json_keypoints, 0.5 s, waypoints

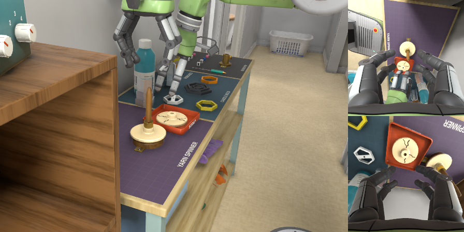R 514 54 103, 23 12 -97, -47 88 0, 41, tips 19 -29 147, 18 28 146, -18 28 147, -18 -28 147. L 465 199 204, 0 0 -100, 95 30 0, 45, tips 18 31 146, 18 -31 146, -18 -31 147, -18 31 146. Camera 83 694 386, 48 -76 -43, -83 -56 5
{"right": {"points": [486.0, 39.7, 218.7, 527.9, 27.5, 102.9, 499.7, 81.0, 102.8], "thumb": [18.7, -28.5, 147.0], "index": [18.4, 28.0, 146.3], "middle": [-18.4, 27.7, 146.7], "ring": [-18.4, -27.7, 146.6]}, "left": {"points": [465.5, 199.1, 324.2, 496.4, 209.1, 204.1, 434.0, 189.6, 204.2], "thumb": [18.1, 30.7, 146.4], "index": [18.4, -30.6, 146.4], "middle": [-18.4, -31.0, 146.6], "ring": [-18.4, 31.0, 146.5]}}

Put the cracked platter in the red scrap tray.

{"done": true}
